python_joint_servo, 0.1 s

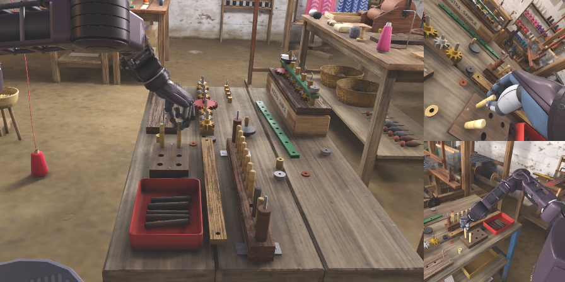R joints 106 42 -123 117 -128 71 -74, 512 -157 90, 0 0 -100, 94 -33 0, 4, tips 13 30 104, 20 47 105, 5 45 104, -9 34 53, -18 33 48. Torso joints 612. Base. Camera 218 -1013 482, 37 82 -43, 92 -39 5
arm.servo_j([1.853, 0.733, -2.138, 2.034, -2.235, 1.238, -1.300])
arm.gripper.move(0.004)
arm.move_thumb(0.013, 0.030, 0.104)
arm.move_index(0.020, 0.047, 0.105)
arm.move_middle(0.005, 0.045, 0.104)
arm.move_ring(-0.009, 0.034, 0.053)
arm.move_little(-0.018, 0.033, 0.048)
torso.move(0.612)
base.move(0.000, 0.000, 0.000)

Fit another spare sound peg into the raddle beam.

arm.servo_j([1.905, 0.748, -2.118, 1.993, -2.159, 1.227, -1.388])
arm.gripper.move(0.000)
arm.move_thumb(0.014, 0.040, 0.101)
arm.move_index(0.019, 0.040, 0.103)
arm.move_middle(0.005, 0.042, 0.103)
arm.move_ring(-0.009, 0.034, 0.051)
arm.move_little(-0.018, 0.033, 0.046)
